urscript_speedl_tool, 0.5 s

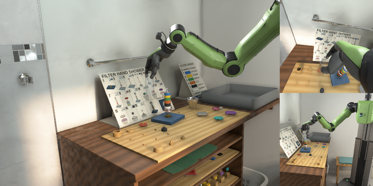R 34 159 1125, -35 93 -16, -42 0 91, 23, tips 15 20 124, 14 72 125, 6 45 64, -10 42 56. Base. Camera 427, -1 21 98, 100 6 0

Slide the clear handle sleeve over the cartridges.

speedl(in_tool([-0.041, -0.018, -0.096, -0.09, 0.01, 0.19]), a=5)
rq_move(234)
set_thumb([0.000, 0.000, 0.000])
set_index([0.000, 0.000, 0.000])
set_middle([0.000, 0.000, 0.000])
set_ring([0.000, 0.002, -0.001])
set_base([0.000, 0.000, 0.000])
